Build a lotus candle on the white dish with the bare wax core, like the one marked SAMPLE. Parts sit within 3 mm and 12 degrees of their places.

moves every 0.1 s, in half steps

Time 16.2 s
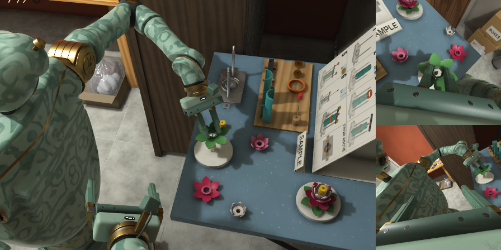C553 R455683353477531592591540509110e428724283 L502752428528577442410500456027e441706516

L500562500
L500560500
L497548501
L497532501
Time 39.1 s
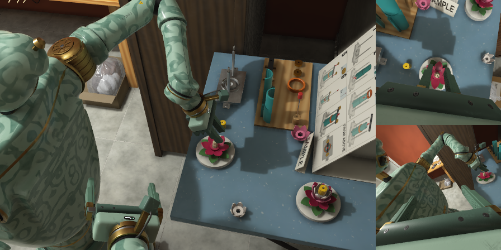C553 R455683353477531592591540510110e428724283 L509752429546588491479502402029e467683501

L596498508518520495500e526486468
L608518510521522497500e534490461
L608520510522522495500e538494454
L606520511522522495500e535498455
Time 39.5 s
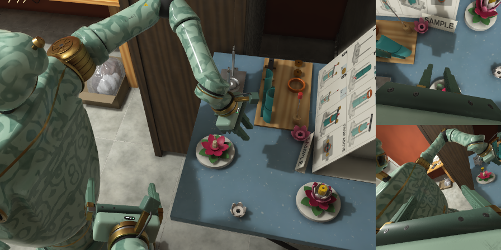C553 R455683353477531592591540509110e427724283 L530754430547588497465515408029e474681494

L608518510520524494500
L608518512520524494500
L606518511520522494489
L593520509520520496500
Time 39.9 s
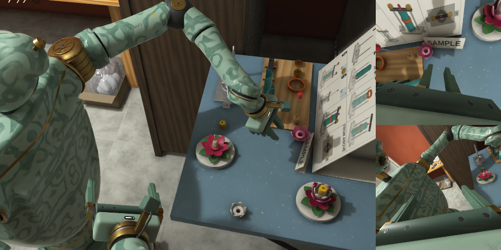C553 R455683353477531592591540509110e428724283 L552758432549587502451529418021e481683482

L574522507516516494500
L545520504511510496500
L516518503
L502514501501502498500
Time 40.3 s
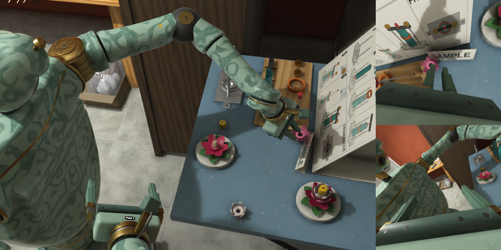C553 R455683353477531592591540509110e428724283 L563762433550586505445536425018e485686475

hold
L500502500
hold
hold
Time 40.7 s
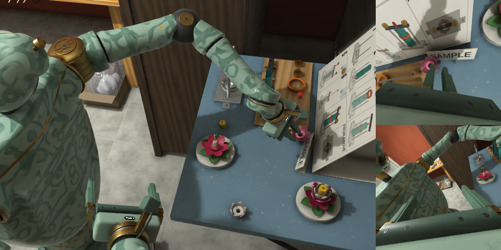C553 R455683353477531592591540509110e428724283 L563763433551586504445537425018e485687475

hold
L503512504
L508526506498500499500
L510532507
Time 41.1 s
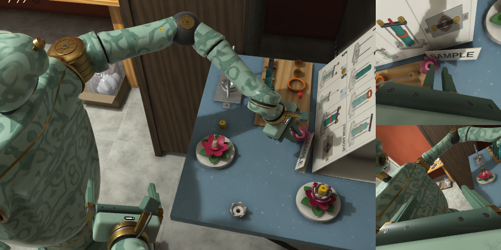C553 R455683353477531592591540510110e428724283 L564766434551586504445536425018e485689474

L511528505
L506522505
L505516504
L503510504
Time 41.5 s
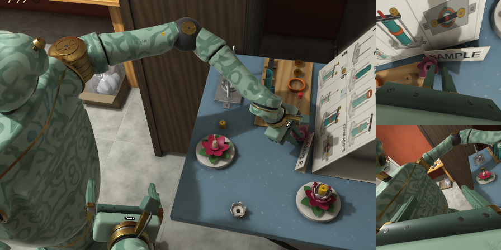C553 R455683353477531592591540509110e428724283 L566771435551586504445536425018e485692472

hold
hold
hold
L499498502500500500494
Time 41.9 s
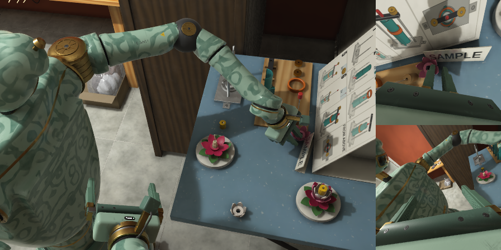C553 R455683353477531592591540510110e428724283 L566772435551586504445536425016e485693472

hold
L500500500498500499496
hold
L497500501500500500497
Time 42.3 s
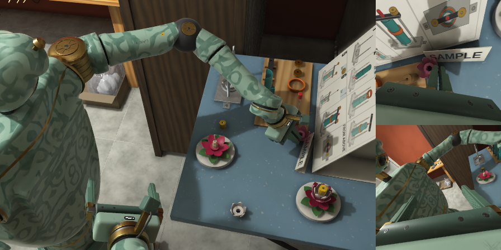C553 R455683353477531592591540510110e428724283 L566772435552586503445536425005e485693473

hold
L499502502
hold
hold
L499484502500500500504
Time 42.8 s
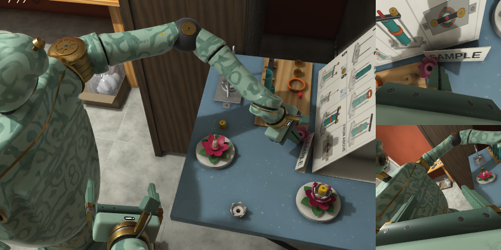C553 R455683353477531592591540510110e428724283 L566772435552586503445536425004e485693472

L497462501500502500500
L486432498499508502500
L466416492499516502500e482442542
L435428491501522503500
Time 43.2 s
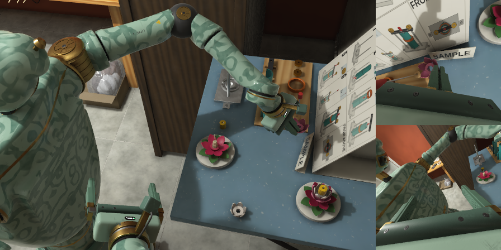C553 R455683353477531592591540510110e428724283 L561757434552586499439536429003e483685478

L409452487500526504500
L394470485500526504500
L390476485500528504500
L388480484500528504500
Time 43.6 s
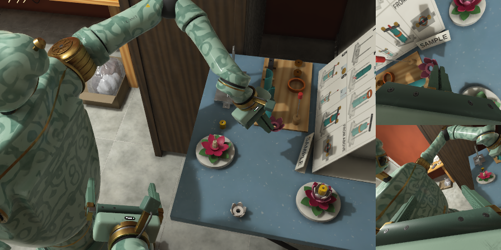C553 R455683353477531592591540510110e428724283 L540751431549587490426535443003e475679492

L388480484499528506500
L390478485499528506500e461490544
L390478485500528504500
L390478485500528504500
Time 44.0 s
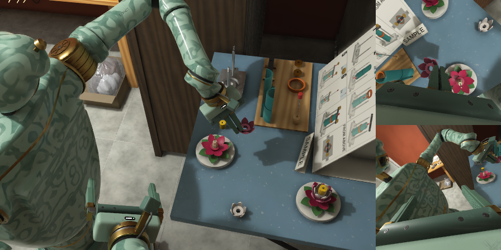C553 R455683353477531592591540510110e428724283 L517746428544588481415533459003e466678502

L392478484500526504500
L402482486500524504500
L418488490501520503500
L448498493501514503500
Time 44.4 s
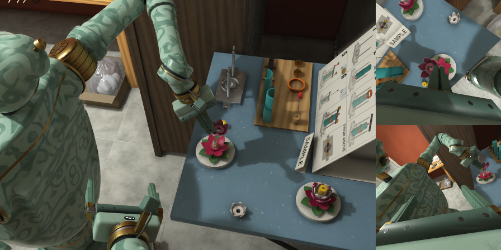C553 R455683353477531592591540510110e428724283 L500743426539589475410532471003e459679508

L473508496
L490512497
hold
L498502499
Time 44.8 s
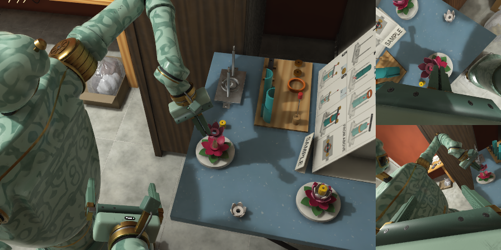C553 R455683353477531592591540510110e428724283 L497745426538589474409531474003e458680509

L497500501
hold
hold
hold
L500506500501500494500
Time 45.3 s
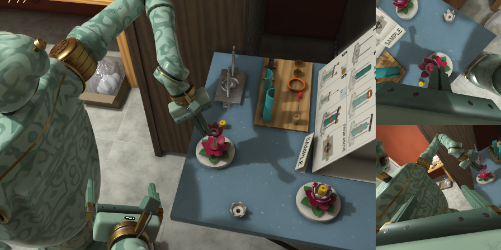C553 R455683353477531592591540510110e428724283 L497745426538589474409531474003e458680509

L500512500501498489500
L497522501502498486500
L499532502502498486500
L497544501501498489500e510524494
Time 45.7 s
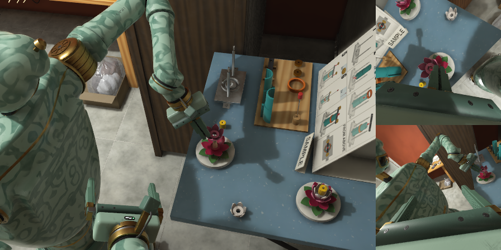C553 R455683353477531592591540509110e428724283 L497750426546586476412540473003e460682508

L497550501e507534495
L499544502
L499532502
L500520500
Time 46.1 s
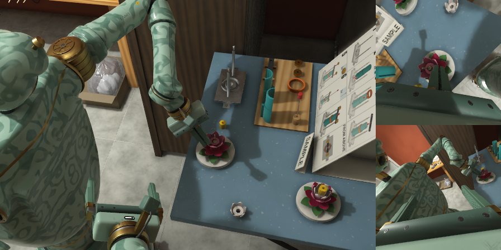C553 R455683353477531592591540510110e427723283 L497759426548584476413541473003e461687507

L498514499
L497510501
L497506501
hold
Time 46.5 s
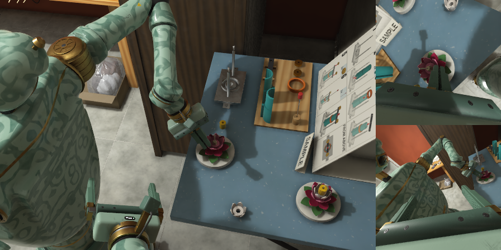C553 R455683353477531592591540509110e427723283 L497761426548584476413542473003e462688507

hold
hold
L500500500502500501510
hold
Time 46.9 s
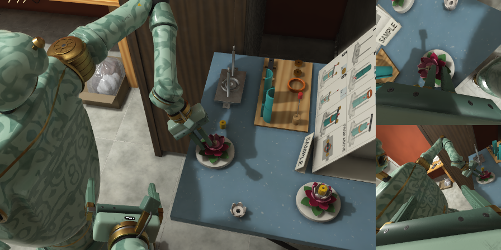C553 R455683353477531592591540510110e427723283 L497761426548585477413542473013e462688506

L500498500
hold
L496488500
L491470500
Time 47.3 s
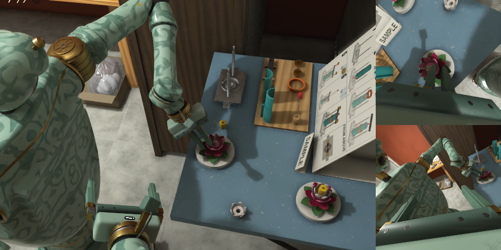C553 R455683353477531592591540510110e427723283 L496760426548585477413541473013e462688506

L494460488496496503500
L504460469491486505500
L515472450488478506500
L527490435484472506500
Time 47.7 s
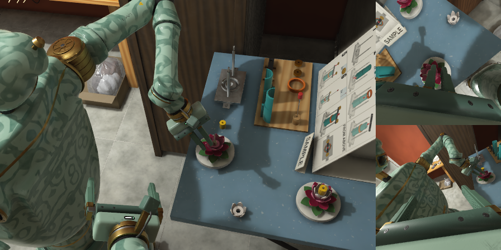C553 R455683353477531592591540509110e427723283 L498753418548585476416537461013e466685503

L532504429483468507500e566498427
L533508427480468508500e559504424
L536506426480468508540
L535508428480468508540
